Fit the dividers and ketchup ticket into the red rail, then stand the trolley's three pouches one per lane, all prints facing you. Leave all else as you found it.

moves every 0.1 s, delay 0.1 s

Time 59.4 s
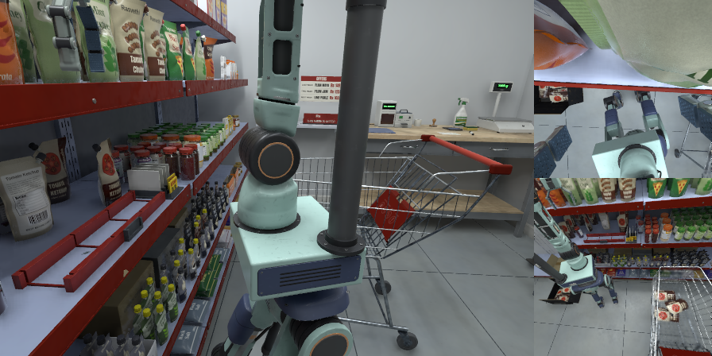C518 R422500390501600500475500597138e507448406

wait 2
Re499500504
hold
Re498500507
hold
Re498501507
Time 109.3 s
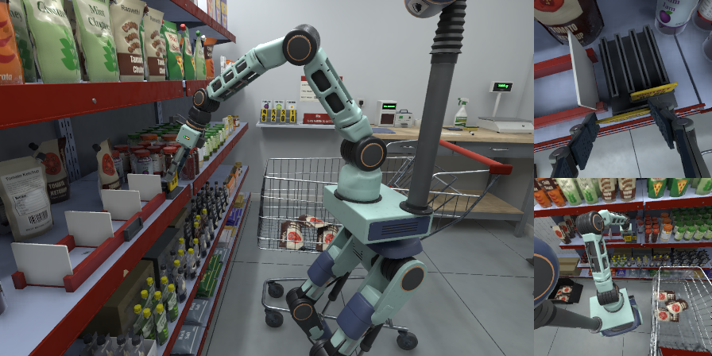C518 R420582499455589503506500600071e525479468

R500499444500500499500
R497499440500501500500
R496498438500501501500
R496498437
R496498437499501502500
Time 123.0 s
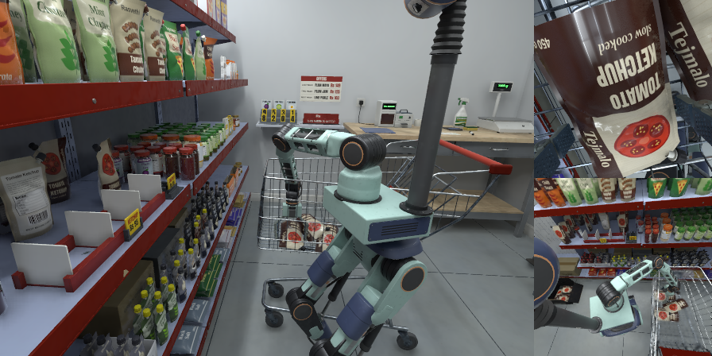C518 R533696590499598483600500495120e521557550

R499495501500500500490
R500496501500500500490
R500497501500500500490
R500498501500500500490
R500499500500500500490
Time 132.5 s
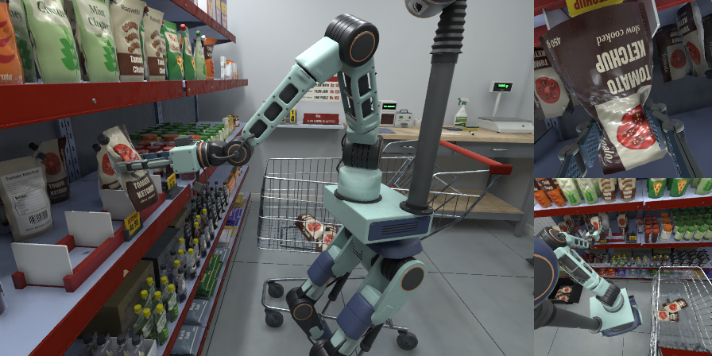C518 R412555434401509507493500400056e540487427

R463514497501499518500
R468521498500499514500
R480522500500500509500
R490519501
R497509500
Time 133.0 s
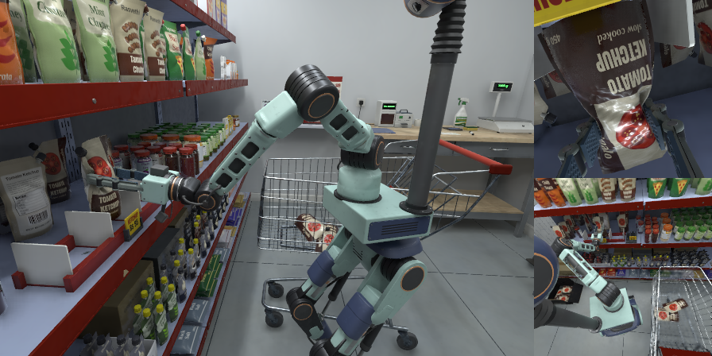C518 R395565434402484506494500400056e523512417

hold
hold
hold
R500499500
hold
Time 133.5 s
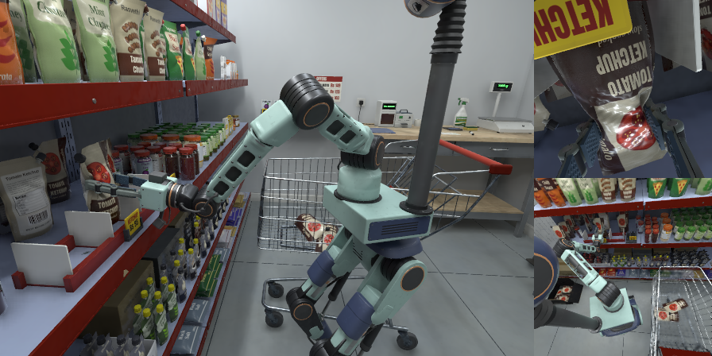C518 R395567434402484506494500400056e523513417

R500500500
R500502500
R500504500
R500504500
R501504500
R501504500
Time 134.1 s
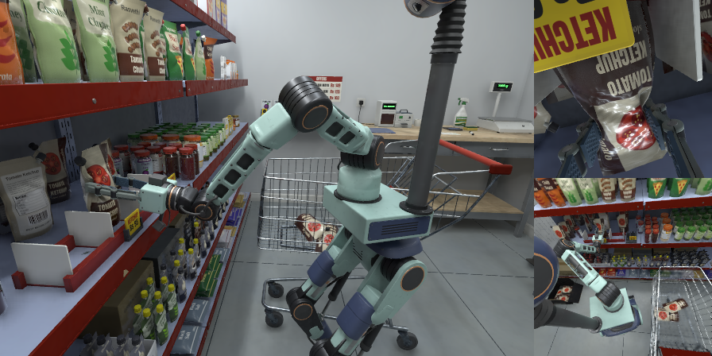C518 R395569434402484507493499400056e522515416

R500504500
R500504500
R500504500
R500504500
R500504500
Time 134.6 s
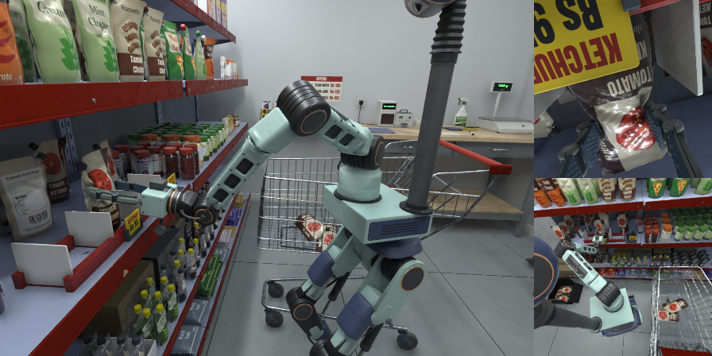C518 R395572434402484507493500400056e521517416

R500504500
R501504500
R501504500
R500504500
R500504500
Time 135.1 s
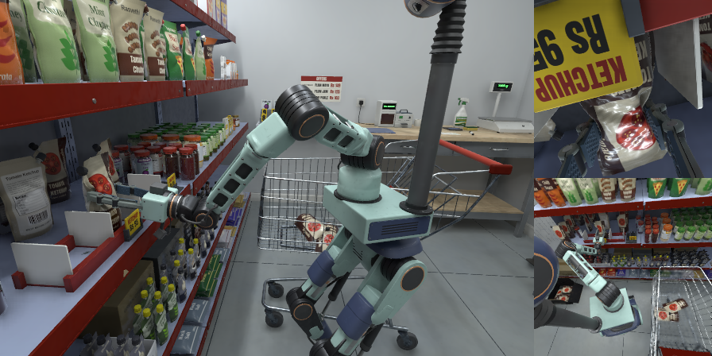C518 R395575434402484506494500400056e520519415

R500504501
R500504501
R500504500
R500505500
R500499500
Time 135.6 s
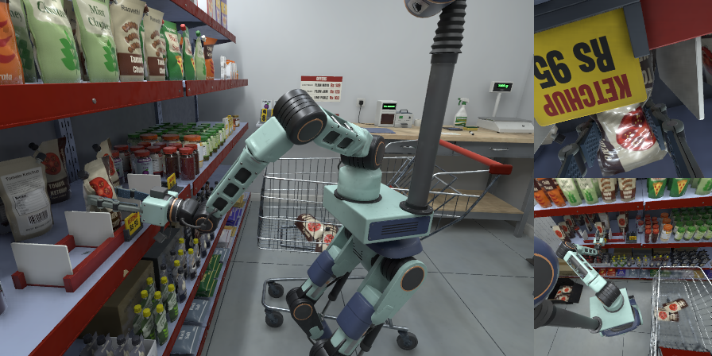C518 R395578434402483507493499400056e519521415

hold
hold
hold
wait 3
R496499500
R491499501
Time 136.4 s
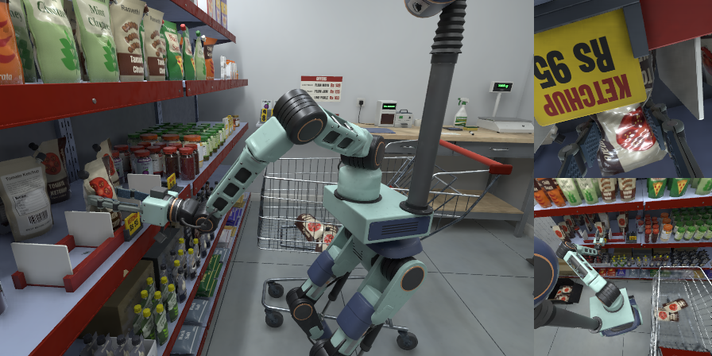C518 R394577434402484507493500400056e519521415

R489499501
R491500500
R495500500
hold
hold
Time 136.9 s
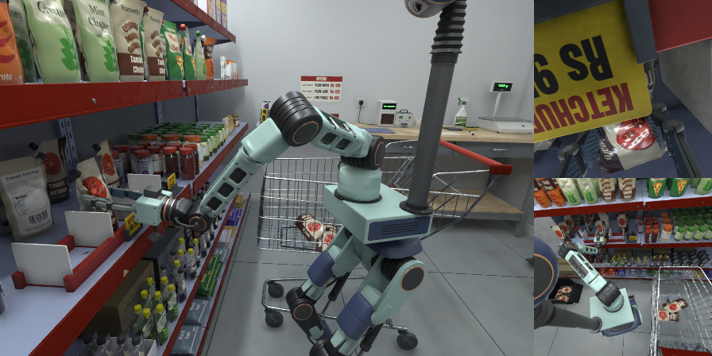C518 R391577434402484507494499400056e517522416

hold
R500500500500500495528
R500500500500500490500
R501499500499499489500
R500500500499499491500
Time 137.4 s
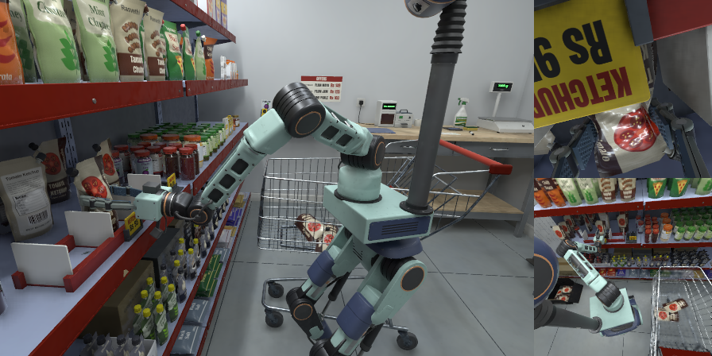C518 R391577434400495506494499400081e519515419

R500500500500500495500
hold
R500499500500500499500
hold
hold
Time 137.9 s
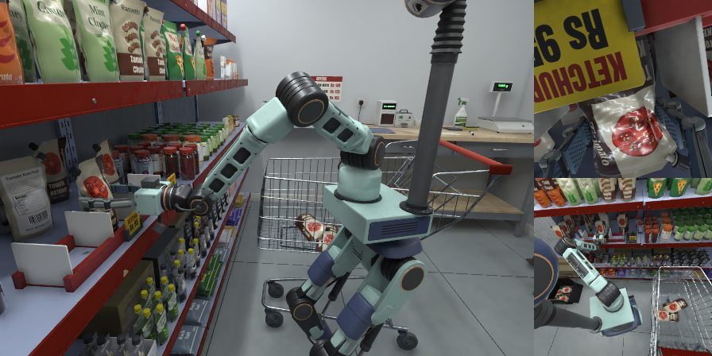C518 R391577434400500506494499400085e520512420

hold
hold
R500500500500500500540
R500500500500500500540
R500500500500500500540
R500500500500500500540
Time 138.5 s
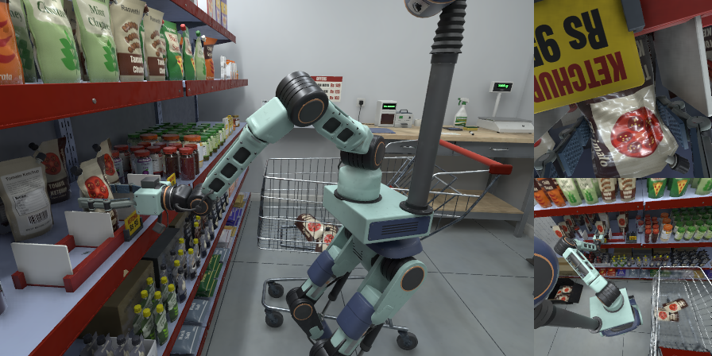C518 R391577434400500506494499400110e520512420

R500500500500500500528
hold
hold
hold
hold
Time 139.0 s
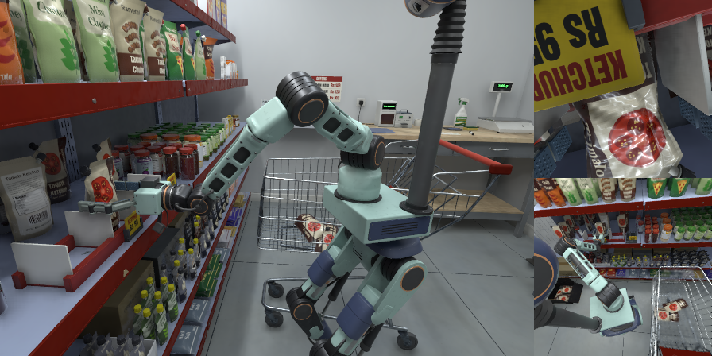C518 R391577434400500506494499400138e520512420

hold
hold
hold
R500501500
hold
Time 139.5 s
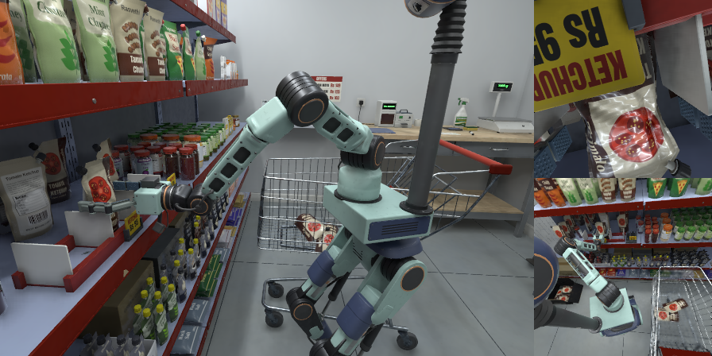C518 R391577434400500506494499400138e520512420

hold
hold
hold
hold
hold
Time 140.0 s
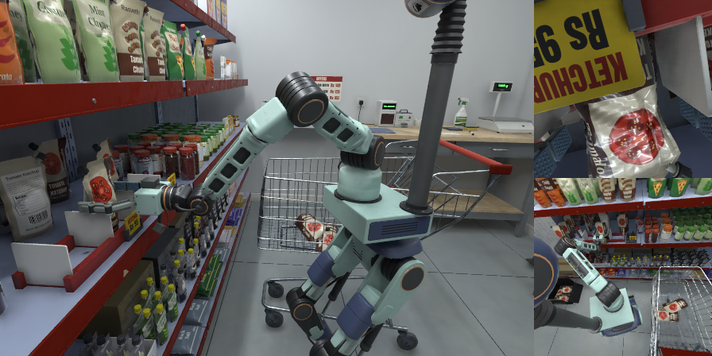C518 R391577434400500506494499400138e520512420

hold
hold
R512500499
R525499499
R535495498
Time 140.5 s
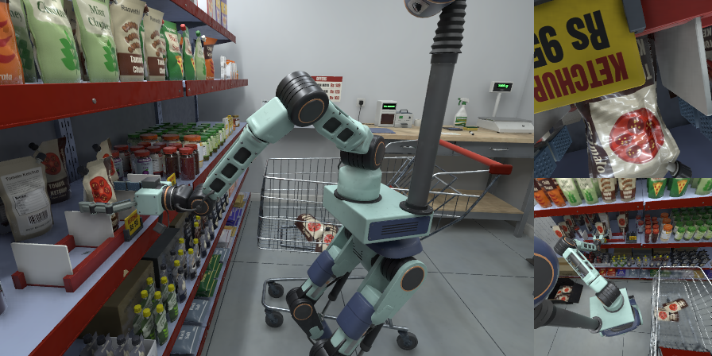C518 R396577434400500506494499400138e523509419

R540492498
R542487498
R542483501500502501500
R541482515499507503500e529482497
R541483529499514505500
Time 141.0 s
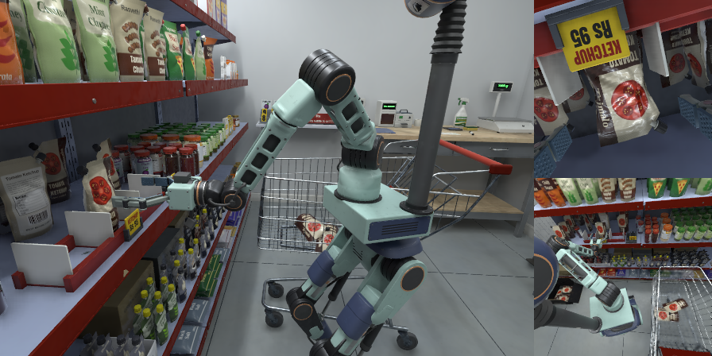C518 R417570434400499508492499400138e537497418

R540484543498520508500
R537486553497524510500
R536488557497527511500
R538489558497528511500
R539491556497529512500
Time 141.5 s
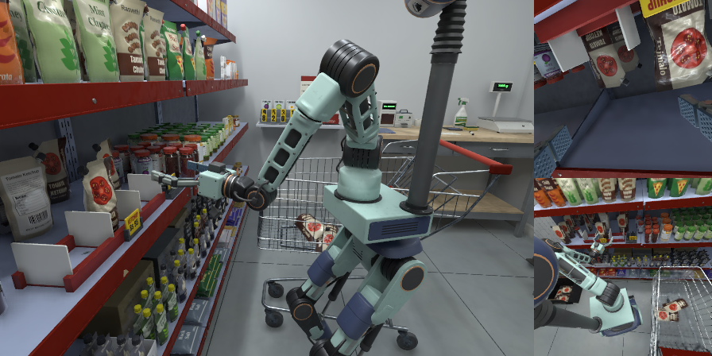C518 R438562459413485547454490412138e543497415

R539493557497530512500
R538495557497530512500
R539496558497531512500
R540498558497532513500
R540499556496532513500
